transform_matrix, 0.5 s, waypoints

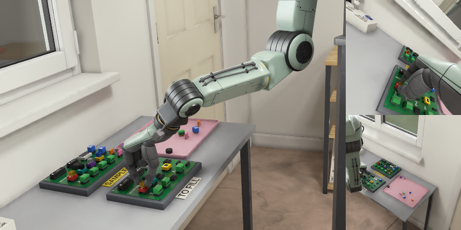R 251 476 57, 3 1 -100, 95 31 4, 1, tips 19 43 148, 22 72 149, 8 54 76, -14 51 67. Camera -623 1045 576, 75 -58 -32, -64 -77 -9
matrix: -0.310 0.950 0.034 0.251 0.951 0.310 0.012 0.476 0.001 0.036 -0.999 0.057; gripper: 0.001; thumb: 0.019 0.043 0.148; index: 0.022 0.072 0.149; middle: 0.008 0.054 0.076; ring: -0.014 0.051 0.067

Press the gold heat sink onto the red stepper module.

matrix: -0.252 0.967 0.034 0.273 0.968 0.252 0.011 0.465 0.002 0.036 -0.999 0.080; gripper: 0.009; thumb: 0.019 0.035 0.148; index: 0.020 0.078 0.149; middle: 0.008 0.054 0.078; ring: -0.014 0.049 0.072
